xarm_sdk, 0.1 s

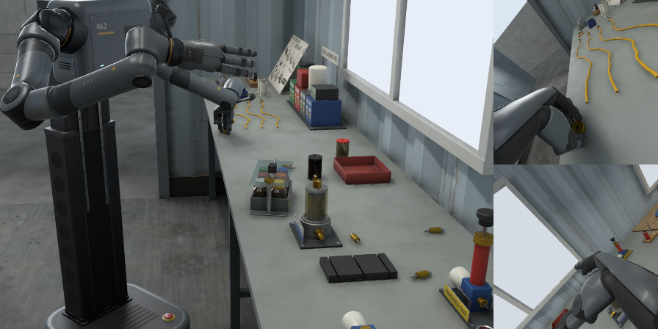R 614 -66 473, -8 97 -22, 100 7 -7, 96, tips 17 -13 122, 29 106 123, 6 107 125, -18 107 121. L -21 641 17, 0 0 -100, 92 -40 0, 22, tips 16 -24 124, 25 -64 125, 6 -62 125, -13 -41 66. Base. Camera 1547 -1156 692, -59 73 -33, 78 63 0
right.set_servo_cartesian([613.8, -65.7, 473.0, -162.6, -76.8, 77.1])
right.set_gripper_position(850)
right.move_thumb(16.8, -12.7, 121.9)
right.move_index(29.1, 106.0, 123.5)
right.move_middle(5.6, 107.0, 124.6)
right.move_ring(-18.0, 106.8, 121.1)
left.set_servo_cartesian([-21.1, 641.0, 17.2, -179.7, 0.0, 66.5])
left.set_gripper_position(197)
left.move_thumb(16.3, -24.1, 123.9)
left.move_index(25.0, -63.9, 125.3)
left.move_middle(5.6, -61.7, 124.6)
left.move_ring(-13.1, -40.6, 66.4)
base.move(0.0, 0.0, 0.0)

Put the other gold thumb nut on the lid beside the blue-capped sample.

right.set_servo_cartesian([613.9, -65.8, 473.0, -162.6, -76.8, 77.1])
left.set_servo_cartesian([-21.1, 641.0, 17.4, -179.7, 0.0, 66.5])
left.set_gripper_position(160)
left.move_thumb(16.7, -27.4, 123.4)
left.move_index(25.1, -61.3, 124.7)
left.move_middle(5.6, -57.9, 124.5)
left.move_ring(-13.3, -40.6, 66.6)
